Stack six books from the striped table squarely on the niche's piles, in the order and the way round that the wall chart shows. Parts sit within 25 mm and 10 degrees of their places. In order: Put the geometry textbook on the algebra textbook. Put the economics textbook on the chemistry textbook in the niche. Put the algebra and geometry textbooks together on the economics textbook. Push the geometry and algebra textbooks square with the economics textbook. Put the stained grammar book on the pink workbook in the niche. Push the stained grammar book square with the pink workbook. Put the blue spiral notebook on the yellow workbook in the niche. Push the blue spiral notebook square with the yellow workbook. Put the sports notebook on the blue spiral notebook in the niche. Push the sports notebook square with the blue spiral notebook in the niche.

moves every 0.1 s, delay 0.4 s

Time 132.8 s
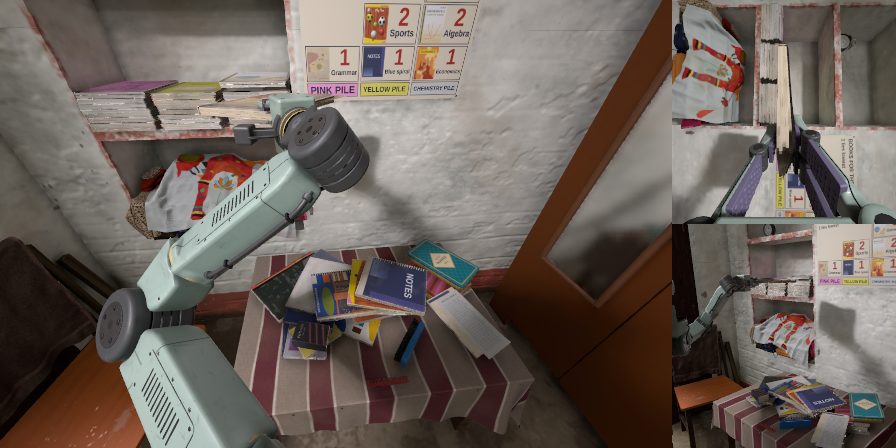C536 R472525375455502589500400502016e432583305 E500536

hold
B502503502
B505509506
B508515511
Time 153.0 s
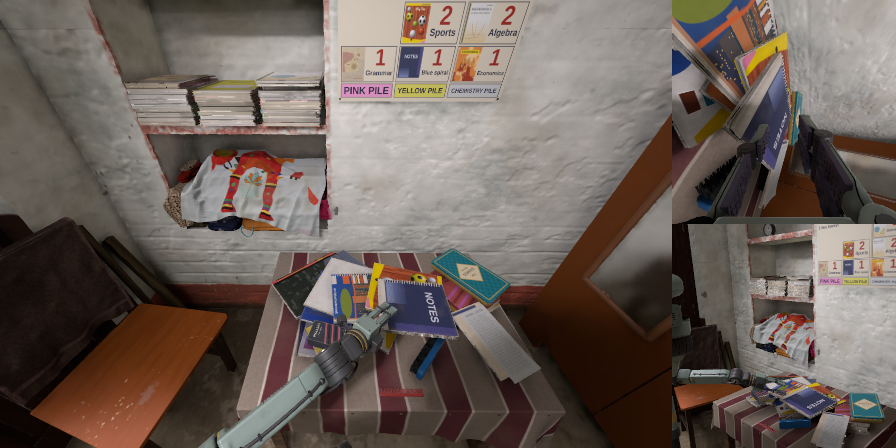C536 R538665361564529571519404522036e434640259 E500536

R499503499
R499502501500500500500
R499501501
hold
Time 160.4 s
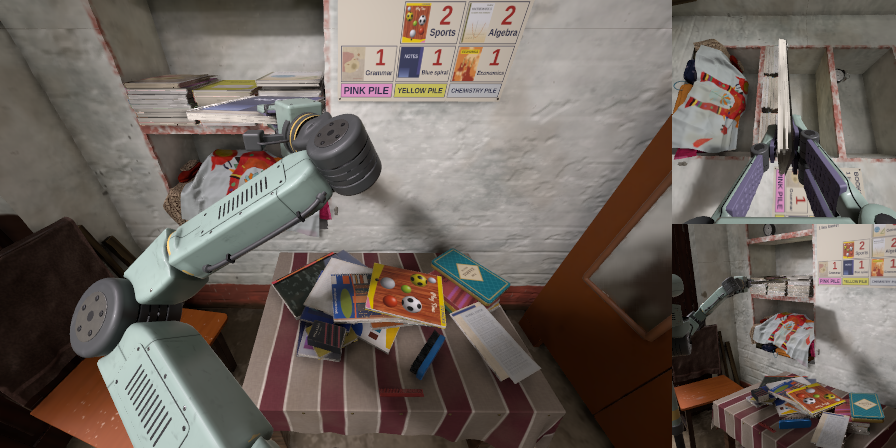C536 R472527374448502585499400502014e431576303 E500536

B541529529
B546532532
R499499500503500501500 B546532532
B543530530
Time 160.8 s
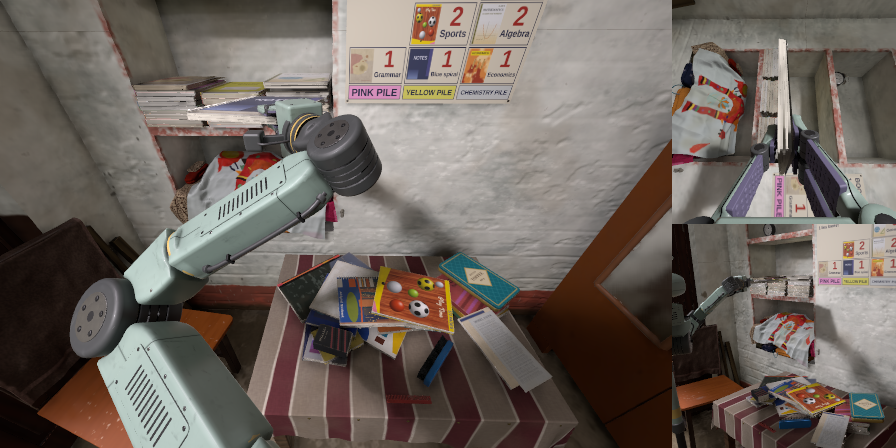C536 R473527374448501585500400501014e433576303 E500536

R500499500503500501500 B535524524
B522515515
B509506507
hold
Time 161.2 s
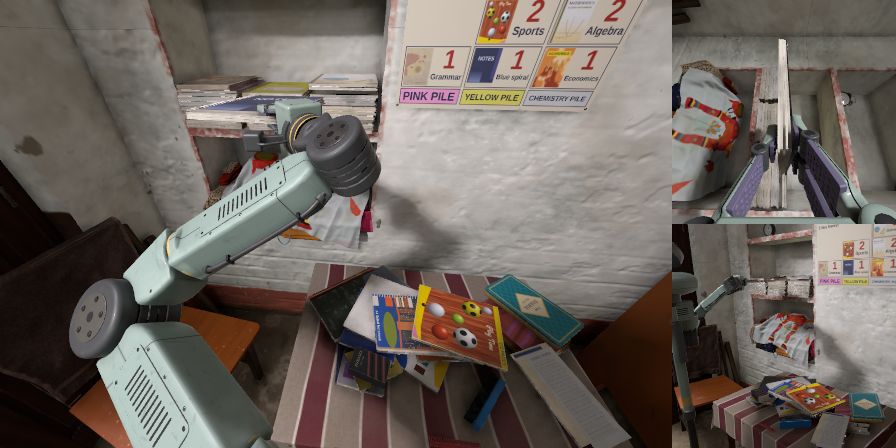C536 R472527374448501585500400501014e434576301 E500536

hold
hold
hold
hold
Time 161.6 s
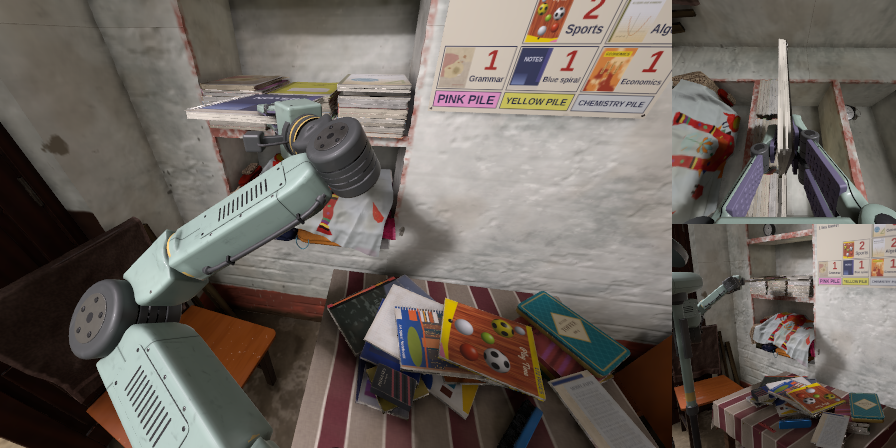C536 R472527375448500585500400500014e431576303 E500536

hold
R506493520502497501500
R512489540502494501500
R517488550502493501500
R517489549502494501500
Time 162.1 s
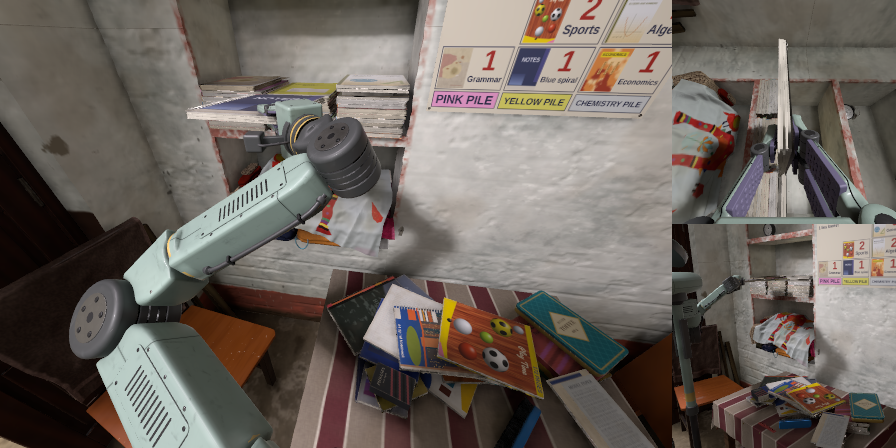C536 R472527374448500585500400500014e431576303 E500536

R514489547502495501500e530482523
R513491547503496501500
R512495547
R511498547502500502500
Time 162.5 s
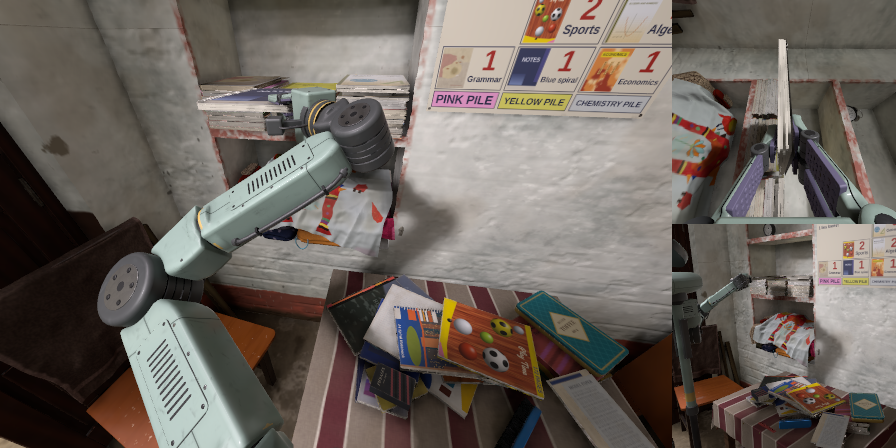C536 R476524388442501581500400500014e439570311 E500536

R509499546
R509499547
R509500547e529494514
R509501548
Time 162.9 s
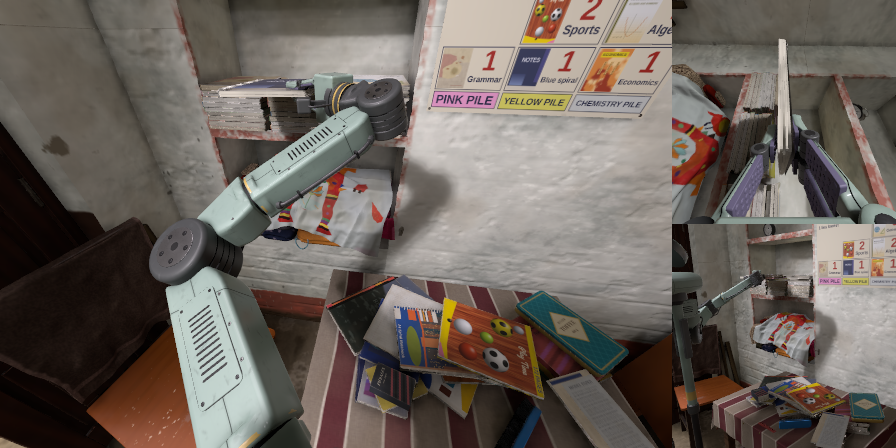C536 R482522409436500577499400500014e452565321 E500536

R508501546
R509501546
R508502540
R507505534
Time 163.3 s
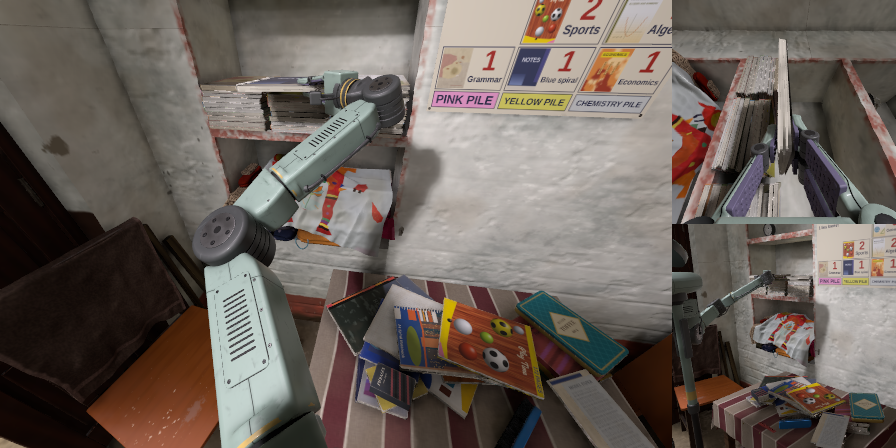C536 R485522429436500577500400500014e464563328 E500536

R505508526
R504511518
R502510509
R501507503500500500518
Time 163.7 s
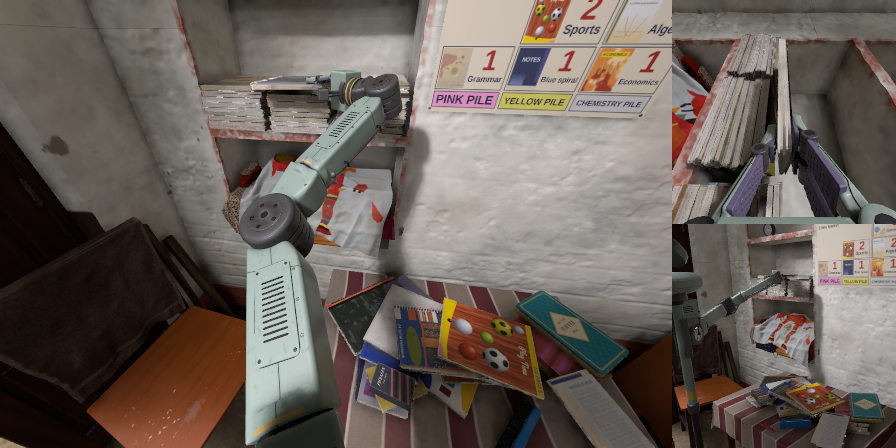C536 R488524448436500577500400500014e480561333 E500536

R500503500
hold
hold
hold
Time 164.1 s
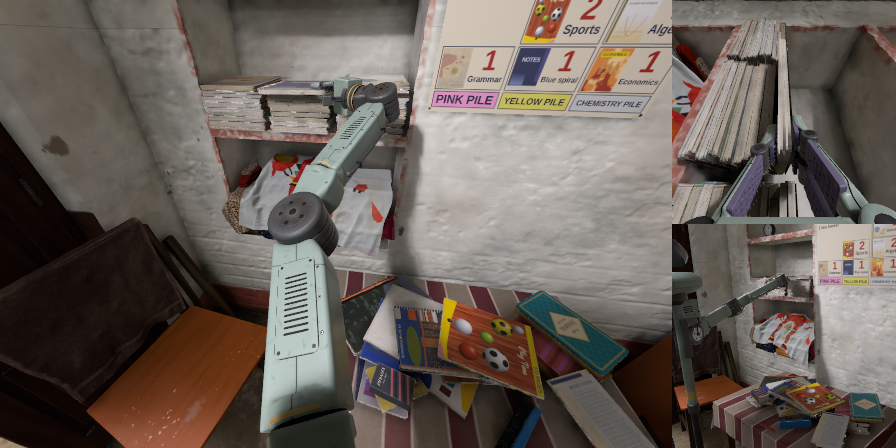C536 R490529456437500577500400500014e489562335 E500536

hold
hold
hold
hold
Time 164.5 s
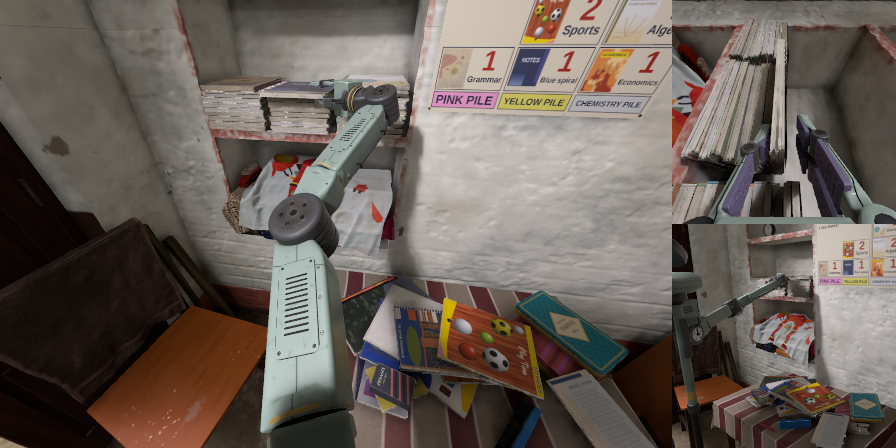C536 R490529457437500577500400500032e489563335 E500536

hold
R501500500
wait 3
R491500491500507500500
R482501482500515500500e430513485
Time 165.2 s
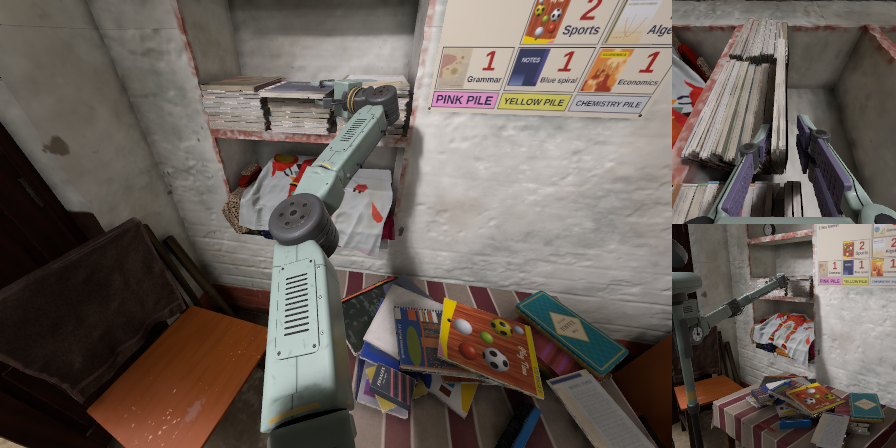C536 R490529457437500577500400500032e489563335 E500536

R473500476500519500500
R476500477500519500500
R478500482500519500500
R479500488500520500500
R478500494500520500500
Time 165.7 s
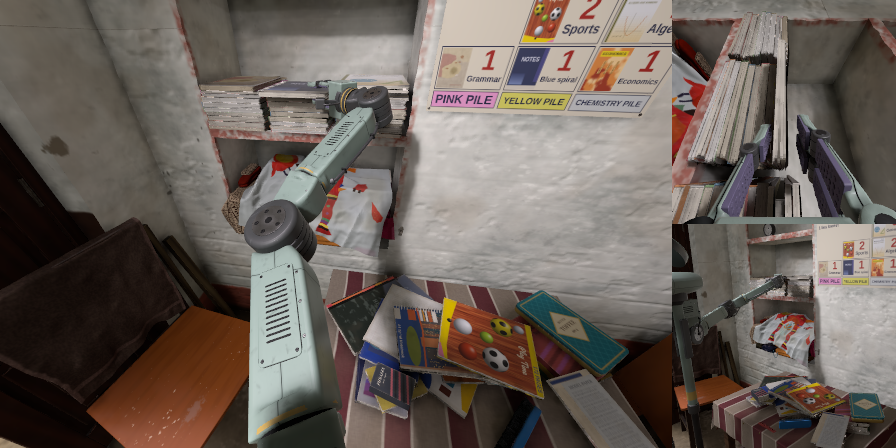C536 R486530453445500583500400500032e475566332 E500536

R479500498500520500500
R479499501500520500500
R480500501499519500468
R487498500497514500500
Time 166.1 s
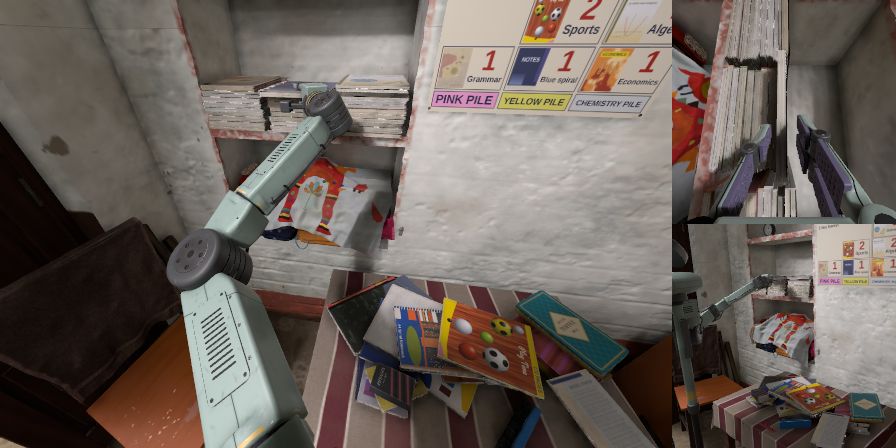C536 R477529445470500595500400500032e450572321 E500536

R495497500495509500500
R501497501493507500500e498478495
R500498502492506501500
R500498501492505501500
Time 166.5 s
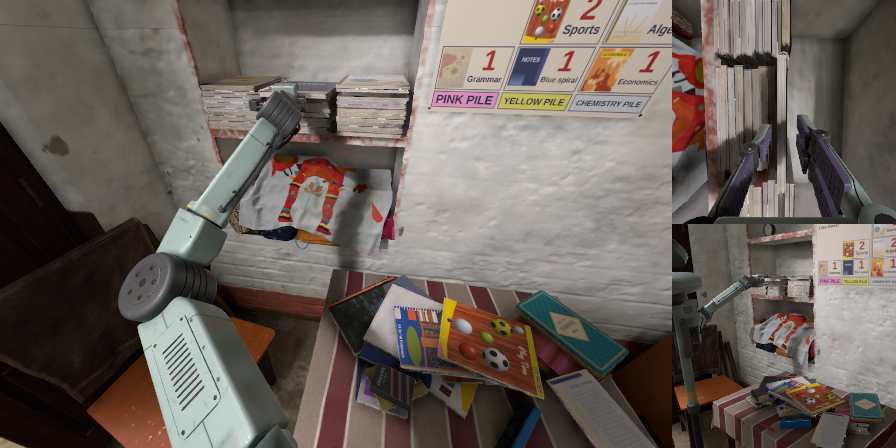C536 R469530445497501600500400501031e439575312 E500536

R501498502492505501500
R502499506495504500500
R502499511498502500500
R504501520
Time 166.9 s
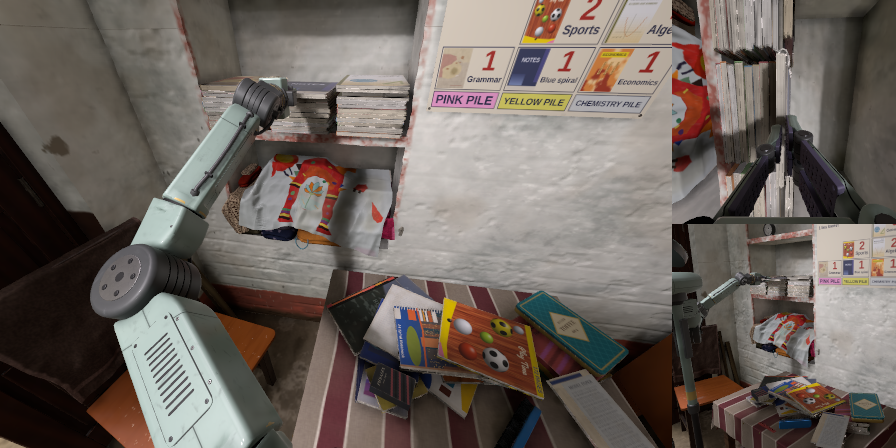C536 R467529445509510599501400509000e438567310 E500536

R505500528
R506501532
R505501533
R504500530
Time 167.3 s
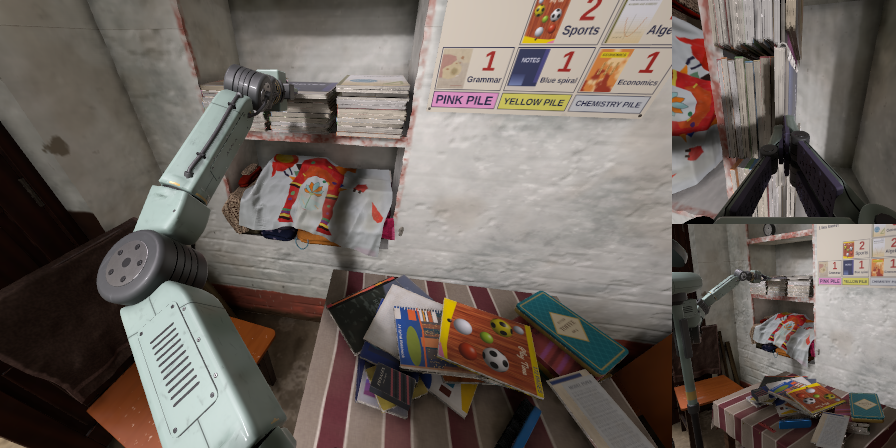C536 R468528448514517598502401517000e441563312 E500536

R504500523
R502500513
R501500505
hold
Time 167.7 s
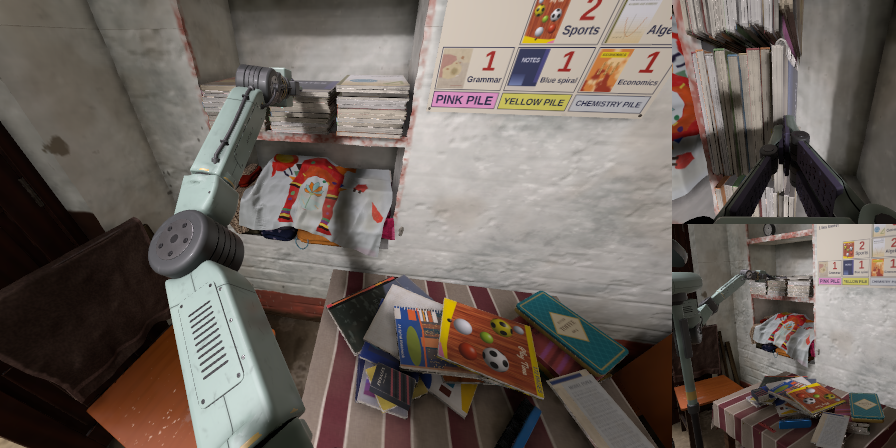C536 R470528460514517597503402517000e454560322 E500536

hold
R496499482
R493498464e449508472
R490498452
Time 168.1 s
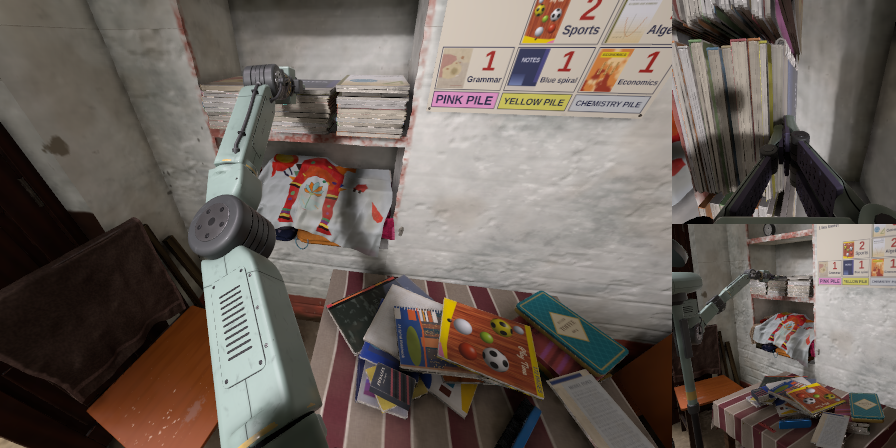C536 R471528467514517597503401517000e464558326 E500536

R492498450
R495500464
R497500484
hold
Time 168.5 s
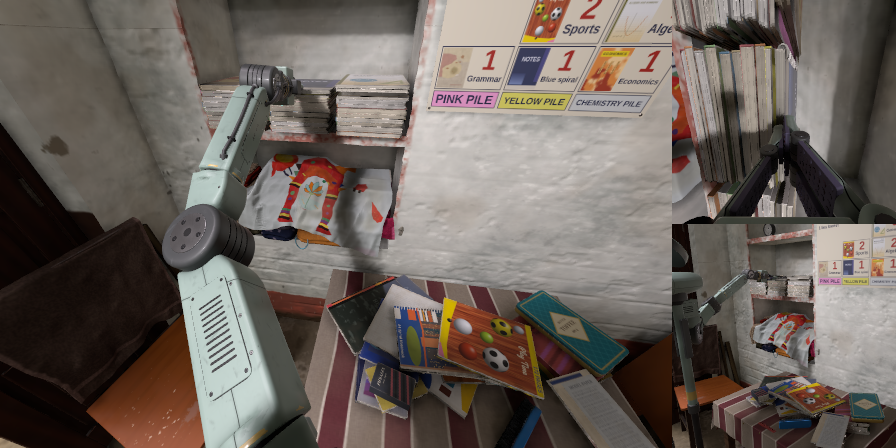C536 R470527459513517598503401517000e453560320 E500536

hold
hold
B497497500
B491492498
